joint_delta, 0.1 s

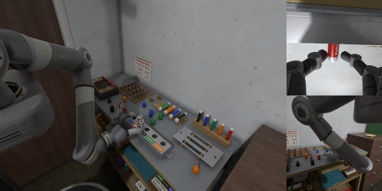R joints -40 106 -18 123 110 -153 20, 493 -20 84, 100 4 0, -4 100 -1, 29, tips 0 -28 176, 30 115 165, 0 25 178, -30 115 165. Torso joints 912. Base. Camera 145 -430 584, 57 61 -55, 74 -67 2

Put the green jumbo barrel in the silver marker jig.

R474491490525491533498502t500499500i500509493m500501500r500509493 T501 B500500500
